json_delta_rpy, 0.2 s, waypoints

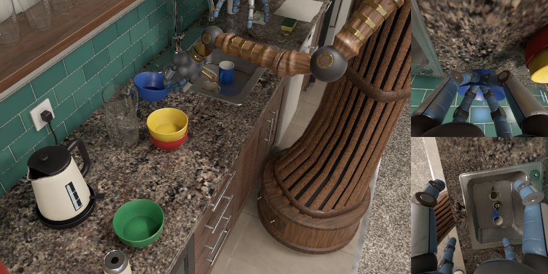R 419 -249 295, 20 15 -97, -13 -98 -17, 195, tips 0 -110 179, 109 0 179, 0 109 179, -109 0 179. L 763 -124 111, 51 -29 -81, -15 90 -41, 5, tips 0 14 177, 14 3 177, -1 -11 179, -12 -1 179. Camera 1047 1095 1012, -24 -68 -69, -94 33 1

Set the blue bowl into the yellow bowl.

{"right": {"position": {"x": 0.0, "y": 0.2, "z": 0.0}, "rotation": {"roll": -0.1, "pitch": -0.1, "yaw": 0.0}}, "left": {"position": {"x": -1.3, "y": 35.1, "z": 37.0}, "rotation": {"roll": 0.2, "pitch": 0.5, "yaw": 2.0}, "grip": 0.00, "thumb": {"thumb_x": 0.0, "thumb_y": -6.9, "thumb_z": -3.9}, "index": {"index_x": -12.9, "index_y": -4.9, "index_z": -6.9}, "middle": {"middle_x": 1.0, "middle_y": 18.0, "middle_z": -12.0}, "ring": {"ring_x": 19.0, "ring_y": 2.0, "ring_z": -12.0}}}
